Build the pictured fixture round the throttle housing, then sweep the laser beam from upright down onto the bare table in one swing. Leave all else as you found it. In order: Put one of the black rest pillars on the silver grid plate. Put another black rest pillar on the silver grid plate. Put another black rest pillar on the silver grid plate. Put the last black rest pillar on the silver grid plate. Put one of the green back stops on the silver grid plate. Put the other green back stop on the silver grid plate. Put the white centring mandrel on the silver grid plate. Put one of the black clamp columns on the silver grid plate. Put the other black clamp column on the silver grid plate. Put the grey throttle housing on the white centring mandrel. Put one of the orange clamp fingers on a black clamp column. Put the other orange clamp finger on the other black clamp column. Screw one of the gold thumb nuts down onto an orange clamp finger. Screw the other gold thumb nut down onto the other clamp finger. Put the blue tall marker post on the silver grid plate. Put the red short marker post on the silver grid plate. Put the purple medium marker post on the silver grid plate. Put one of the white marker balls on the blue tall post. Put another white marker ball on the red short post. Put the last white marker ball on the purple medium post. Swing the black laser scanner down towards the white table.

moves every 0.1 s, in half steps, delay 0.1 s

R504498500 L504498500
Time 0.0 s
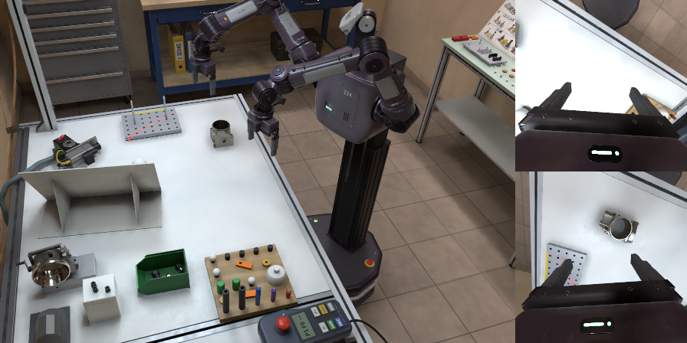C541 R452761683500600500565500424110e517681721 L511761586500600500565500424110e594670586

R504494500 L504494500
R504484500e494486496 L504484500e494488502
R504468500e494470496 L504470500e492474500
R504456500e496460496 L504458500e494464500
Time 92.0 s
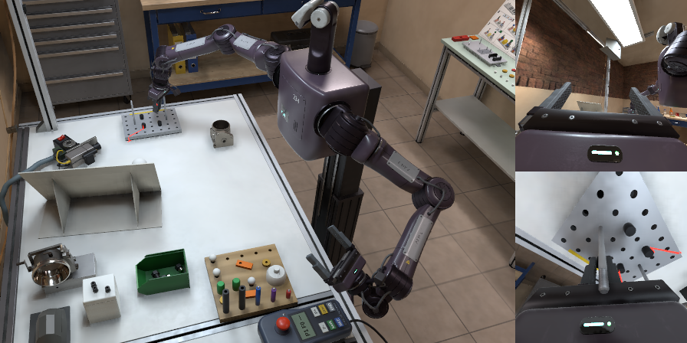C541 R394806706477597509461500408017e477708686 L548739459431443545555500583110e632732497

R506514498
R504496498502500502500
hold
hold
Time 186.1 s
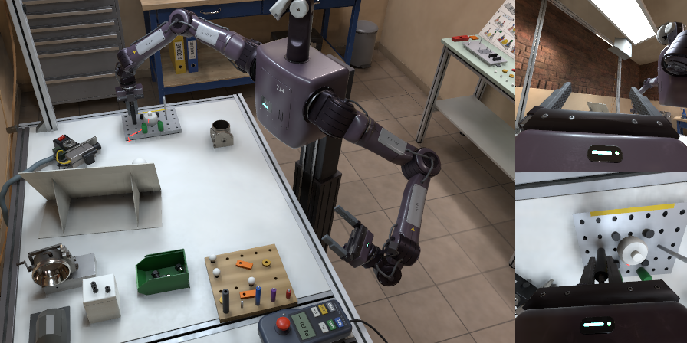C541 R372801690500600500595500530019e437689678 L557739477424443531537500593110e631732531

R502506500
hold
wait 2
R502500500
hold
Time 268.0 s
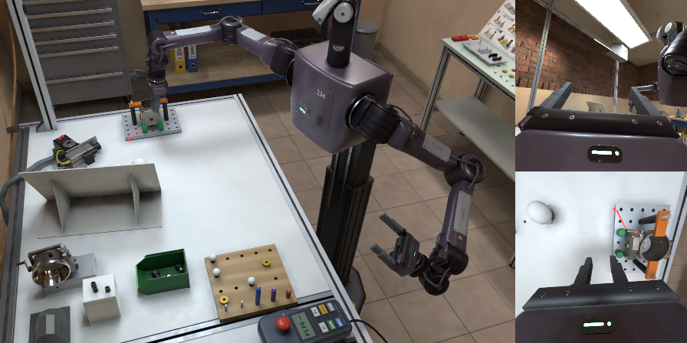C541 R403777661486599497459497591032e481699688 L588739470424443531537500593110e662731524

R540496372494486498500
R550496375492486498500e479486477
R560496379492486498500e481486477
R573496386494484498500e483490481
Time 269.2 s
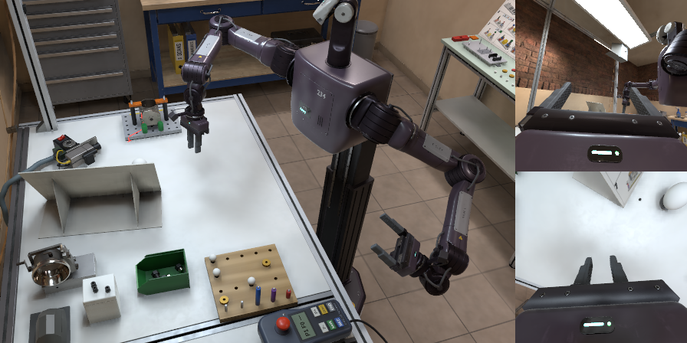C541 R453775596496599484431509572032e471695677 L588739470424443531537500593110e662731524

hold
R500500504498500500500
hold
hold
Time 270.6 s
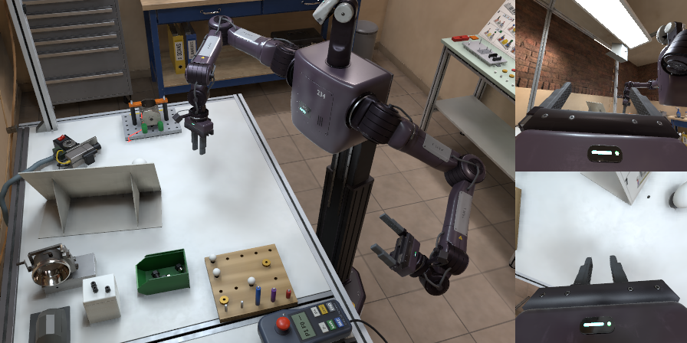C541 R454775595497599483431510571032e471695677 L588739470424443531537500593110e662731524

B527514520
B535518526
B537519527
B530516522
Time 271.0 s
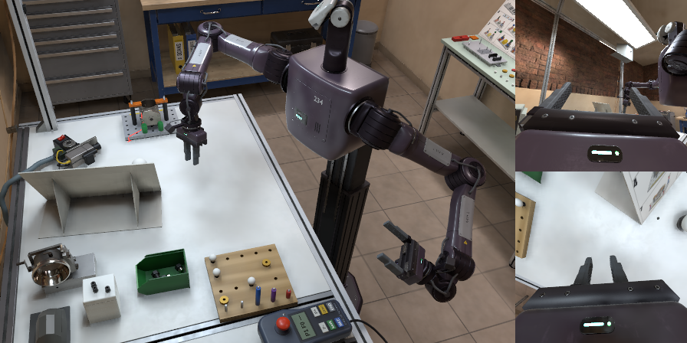C541 R447775571498599483426510566032e458695655 L590739457421443525530500595110e660731516

B518509513
hold
hold
hold
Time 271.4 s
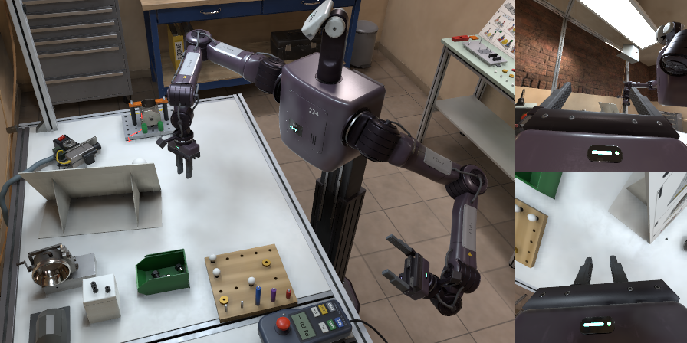C541 R446775564499598483424510564032e456695649 L591739453421443523528500596110e660730514

hold
hold
hold
hold
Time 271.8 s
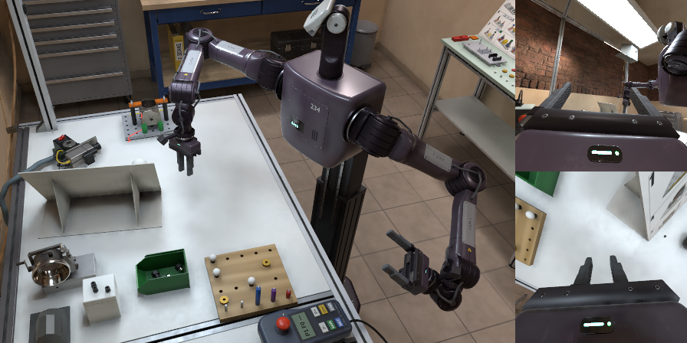C541 R445775564499599483424510564032e455695648 L590739453421443523528500596110e660731514

hold
hold
hold
R515506489502498500509
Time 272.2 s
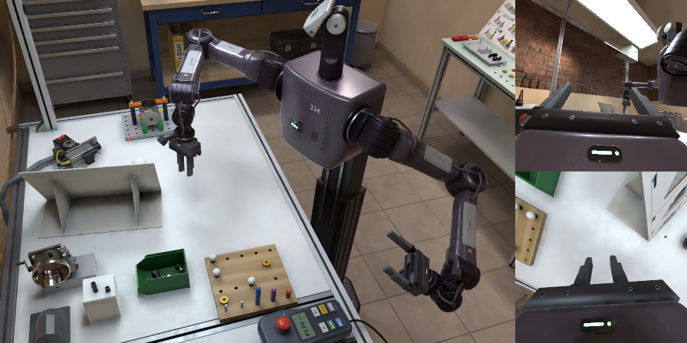C541 R446775565499598483424510564032e455695648 L591739453421443523528500596110e660731514

R534514470506494498500
R555520451510488499500
R574524438512486501500
R587528429512484501500
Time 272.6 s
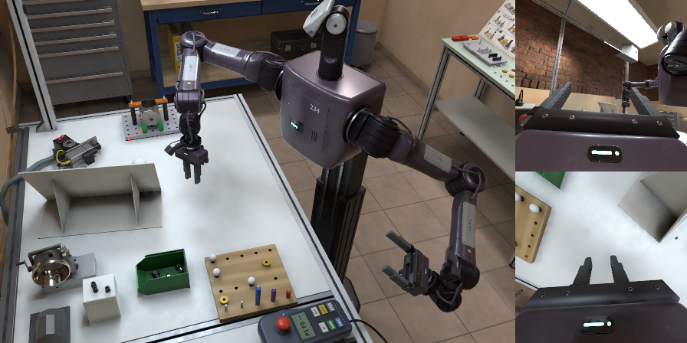C541 R454779557500599488420507560041e450694639 L591739453421443523528500596110e660731514

R591530426512482501500e471492356
R589532423510482501500e485498351
R589532421508482500500e501508352
R589532421504482500500e517514359
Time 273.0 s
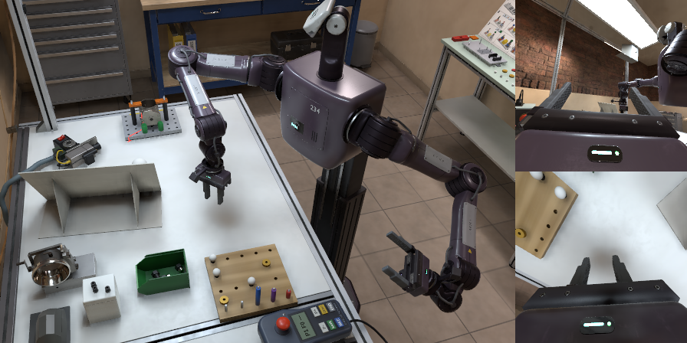C541 R476787537500600498412501548041e444693600 L591739453421443523528500596110e660731514

R589532419502482500500e533500362
R587530419502482500500e544500369
R587530421500482500500e554512381
R589532419498482500500
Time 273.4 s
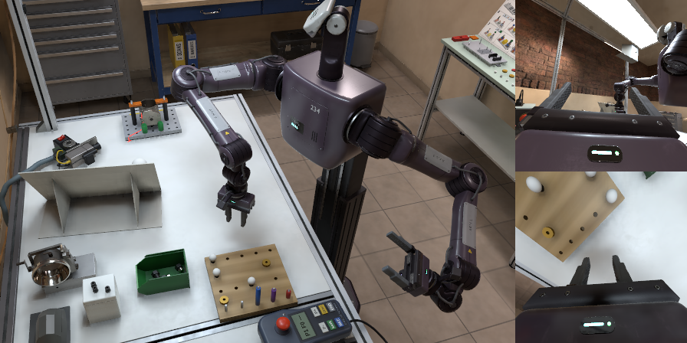C541 R496794519500600500407500536041e454695571 L591739453421443523528500596110e660731514

R587532421498482500500
R579526429498484500500
R566524440498486500500
R545522461
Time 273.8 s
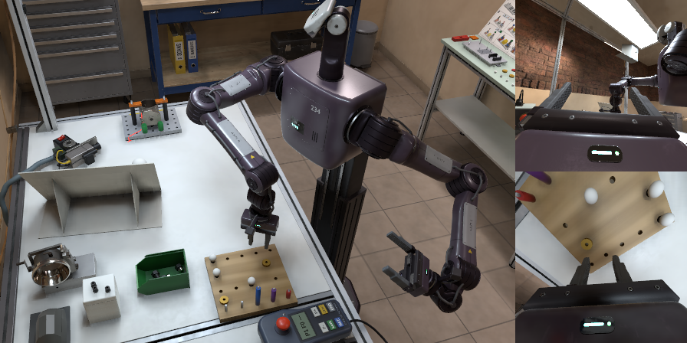C541 R512800504500600500403500525041e465699556 L591739453421443523528500596110e660731514

R523520479498496500500
R508520493
R502518500500498500500e508520495
R502510502
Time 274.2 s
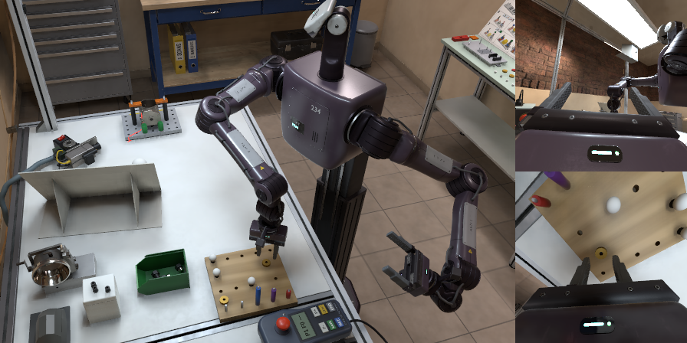C541 R517805499500600500402500522041e472703550 L591739453421443523528500596110e660731514

hold
hold
R500500504
hold
hold
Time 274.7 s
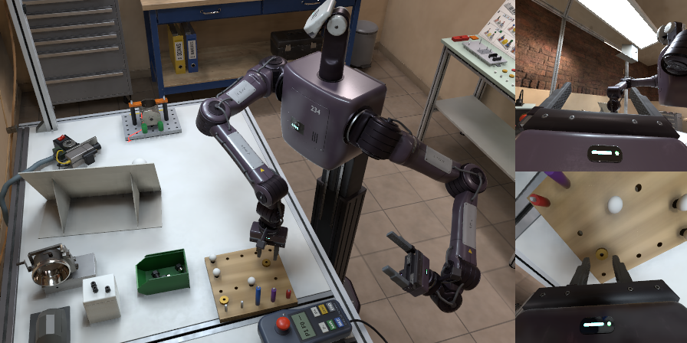C541 R517806499500600500402500522041e473705550 L591739453421443523528500596110e660731514

hold
hold
R500516502
R498532502
R498538502
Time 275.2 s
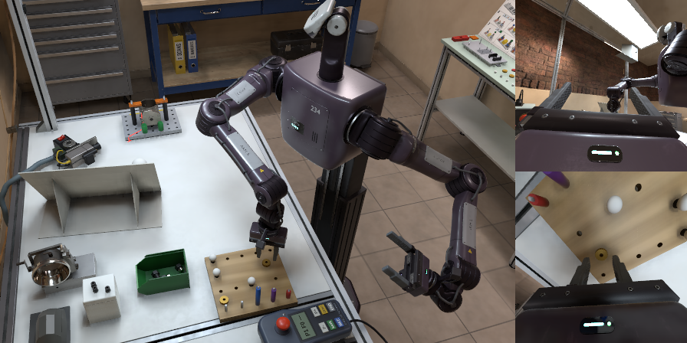C541 R517808499500600500402500521041e473707549 L591739453421443523528500596110e660731514

R500534502
R502520502
hold
R500498504
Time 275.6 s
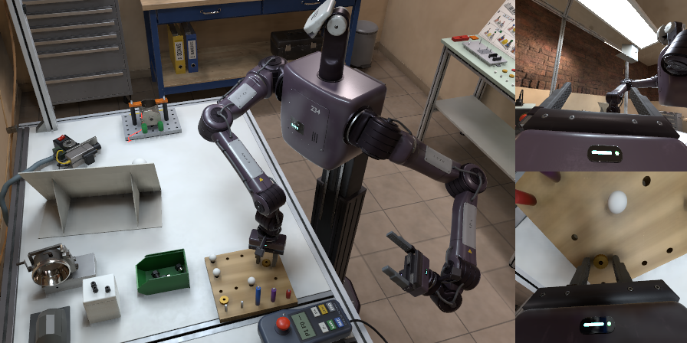C541 R517814499500600500402500522041e474710549 L591739453421443523528500596110e660731514

R500498504498500500477
hold
hold
hold
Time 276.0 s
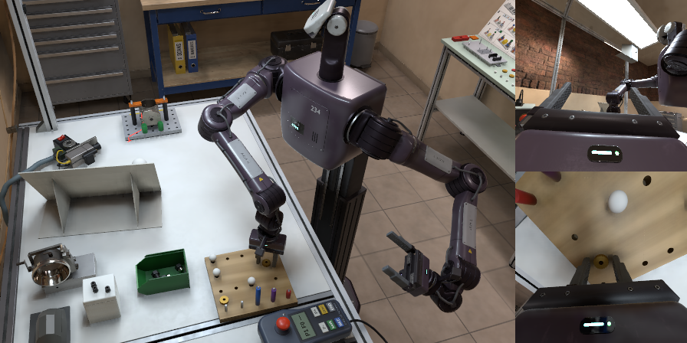C541 R517814499500600499402500522041e474710549 L591739453421443523528500596110e660731514

hold
hold
hold
hold
R498476506500500500504
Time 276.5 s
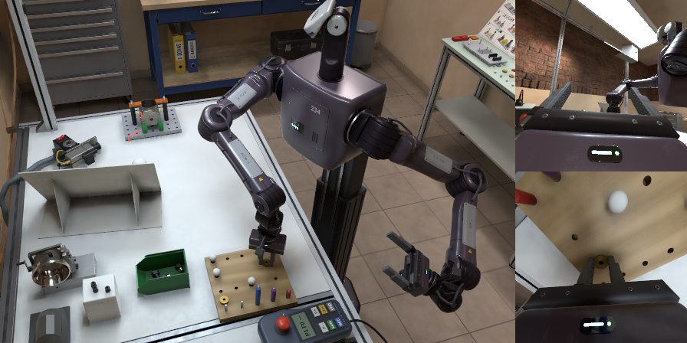C541 R517814499500600499402500522025e474710549 L591739453421443523528500596110e660731514

R489454511
R464444536500504500500
R434440566502508500500
R417440583500508500500
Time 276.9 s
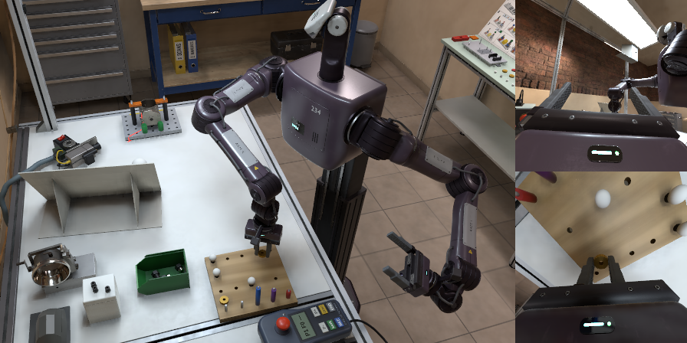C541 R509803506500600500403500524025e464703557 L591739453421443523528500596110e660731514

R412442589500508500500
R412442587500508500500
R412442587500508500500
R412444587498508500500e456458626
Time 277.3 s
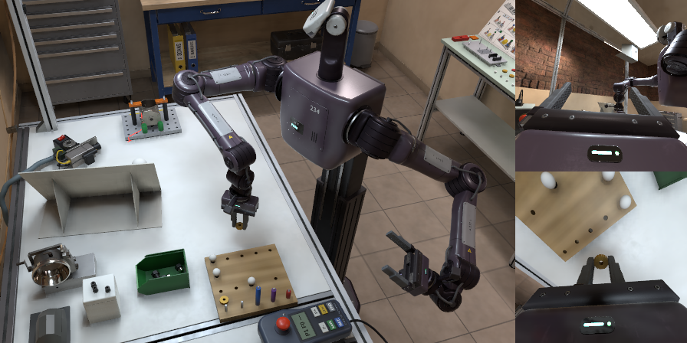C541 R492792523500600499404500529025e452696574 L591739453421443523528500596110e660731514

R412444587496508498500e467462640
R412444587490510497500e482472655
R413444585484510497500
R411442583480508499500
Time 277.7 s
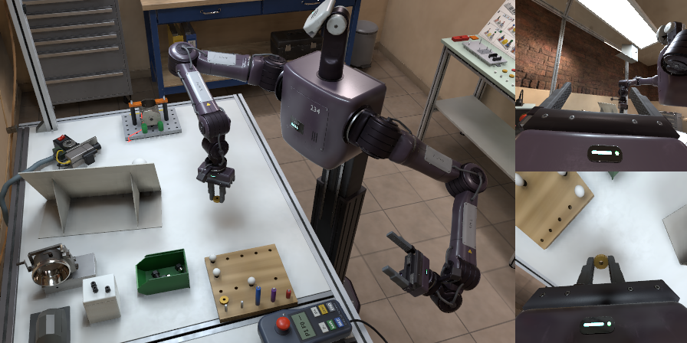C541 R472780541501600492407504536025e445688606 L591739453421443523528500596110e660731514

R411446583478508501500
R413460581482510503500
R419480577488508503500
R440506556498506504500
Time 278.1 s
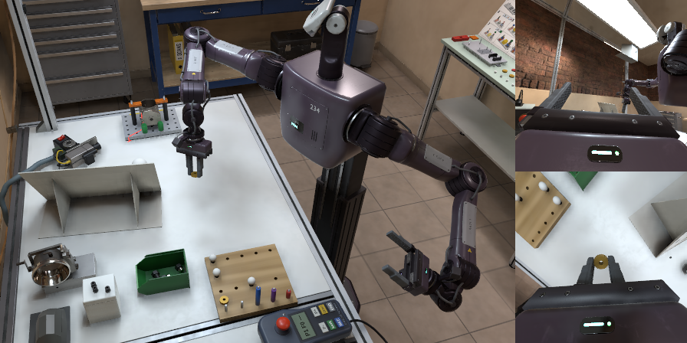C541 R453770558500597477409509541025e453692643 L591739453421443523528500596110e660731514

R464524536508504502500
R483520517
hold
hold
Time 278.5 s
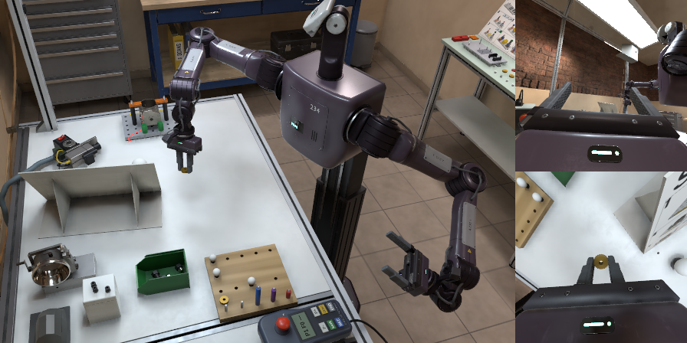C541 R445773565498598480410507543025e457695651 L591739453421443523528500596110e660731513

hold
hold
hold
B501496498
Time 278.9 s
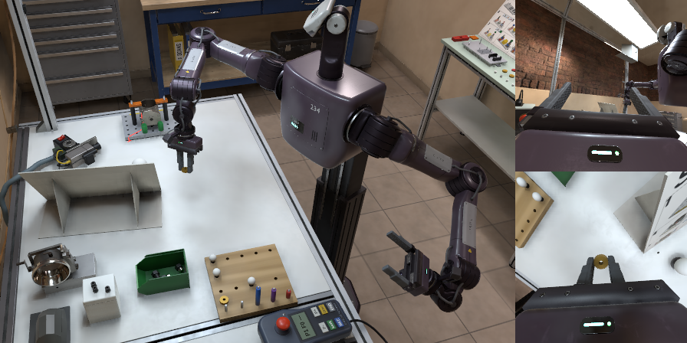C541 R446773565498598480410507543025e457695651 L591739453421443523528500596110e660731514

B503485492
B506469484
B507457478
B508453476
